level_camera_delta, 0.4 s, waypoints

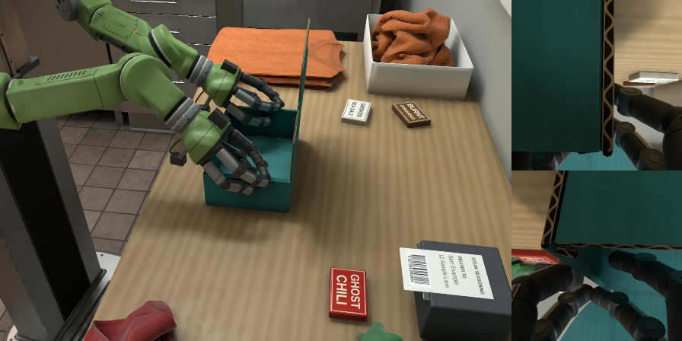R 0 545 650, 73 62 -28, 27 11 96, 8, tips 18 -6 145, 18 18 143, -18 1 145, -18 -11 150. L 31 547 878, 87 48 -13, 16 -1 99, 6, tips 17 11 144, 18 -12 144, -18 -2 145, -18 9 149. Base. Camera 613, 0 63 78, 100 0 0

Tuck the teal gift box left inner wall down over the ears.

R496523502514494535517t500490500i500512501m500519502r500492498 L497505501500500502516t501511501i500490500m500483501r500510497 B500500500
